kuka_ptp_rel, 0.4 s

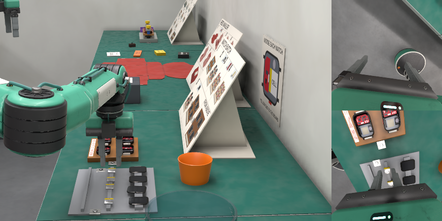R joints 80 72 -84 124 85 -88 -11, 459 -343 40, 0 1 -100, 89 -45 0, 27. L joints 7 100 10 107 105 -103 19, 429 544 242, 0 0 -100, 0 -100 0, 110. Torso joints 526. Base. Camera 19 -1450 537, 45 84 -30, 88 -47 0

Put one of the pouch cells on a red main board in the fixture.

R: PTP_REL {A1 -0.13, A2 0.12, A3 -0.03, A4 0.07, A5 -0.12, A6 0.13, A7 -0.04}
L: PTP_REL {A1 0.11, A2 -0.05, A3 -0.03, A4 0.04, A5 -0.02, A6 -0.07, A7 0.04}
